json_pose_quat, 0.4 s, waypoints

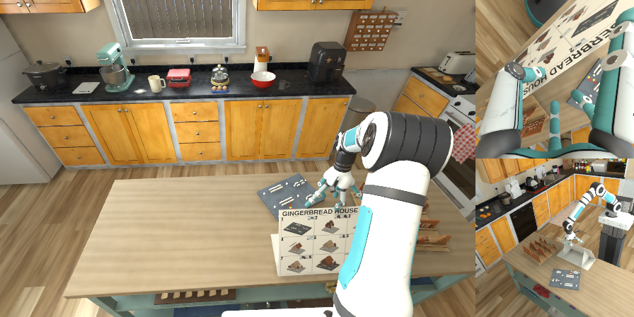R 549 -204 1155, -21 0 -98, 98 -1 -21, 61, tips 0 -38 147, 112 -36 130, 23 31 147, -23 31 147, -112 -36 130. Base. Camera 26 183 1877, 73 -2 -68, -3 -100 0
{"arm": {"position": [0.549, -0.204, 1.155], "rotation": [0.076, -0.706, -0.700, 0.074], "gripper": 0.061, "thumb": [0.000, -0.038, 0.147], "index": [0.112, -0.036, 0.130], "middle": [0.023, 0.031, 0.147], "ring": [-0.023, 0.031, 0.147], "little": [-0.112, -0.036, 0.130]}, "base": [0.000, 0.000, 0.000]}

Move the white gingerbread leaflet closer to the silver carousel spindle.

{"arm": {"position": [0.523, -0.201, 1.102], "rotation": [0.073, -0.698, -0.708, 0.073], "gripper": 0.062, "thumb": [0.000, -0.039, 0.147], "index": [0.113, -0.037, 0.129], "middle": [0.023, 0.031, 0.146], "ring": [-0.023, 0.031, 0.146], "little": [-0.113, -0.037, 0.129]}}
